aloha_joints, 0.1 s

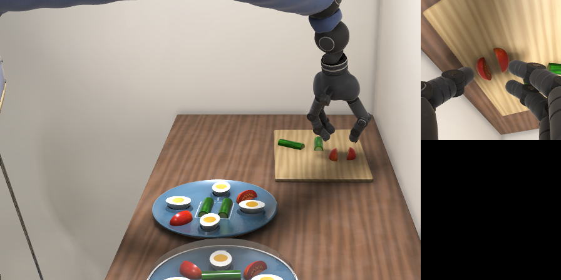R joints 100 32 -116 78 -56 11 4, 977 -207 939, 19 20 -96, -70 71 0, 44, tips 0 -34 177, 15 32 178, -15 32 178. Torso joints 732. Base. Camera 368 -1653 1529, 18 91 -36, 98 -20 -3
[1.746, 0.562, -2.016, 1.360, -0.970, 0.200, 0.077, 0.29, 0.000, -0.034, 0.177, 0.015, 0.032, 0.178, -0.015, 0.032, 0.178, 0.732, 0.000, 0.000, 0.000]

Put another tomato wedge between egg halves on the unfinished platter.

[1.686, 0.502, -1.982, 1.192, -0.939, 0.324, 0.037, 0.29, 0.000, -0.034, 0.177, 0.015, 0.032, 0.178, -0.015, 0.033, 0.178, 0.732, 0.000, 0.000, 0.000]
